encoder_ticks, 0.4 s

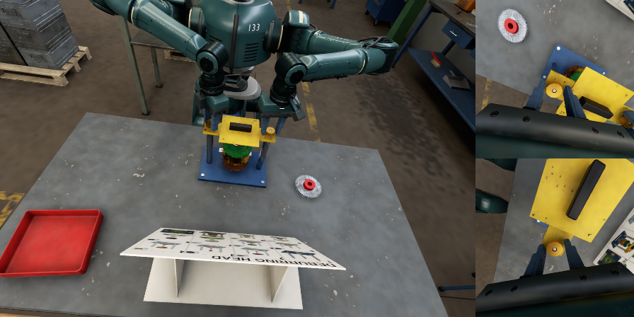R joints 122 18 -113 100 -61 75 124, 419 -38 217, 0 0 -100, 80 61 0, 36. L joints 110 42 -100 109 -75 89 -100, 420 152 218, 0 0 -100, 24 -97 1, 37. Torso joints 429. Base. Camera 949 25 713, -63 5 -78, -7 99 12
3435,2254,757,3181,1354,2896,3457,36,3303,2520,915,3292,1200,3055,915,37,429,0,0,2048

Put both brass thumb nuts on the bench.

3446,2250,744,3182,1366,2884,3569,36,3293,2520,927,3294,1191,3063,802,37,429,0,0,2048
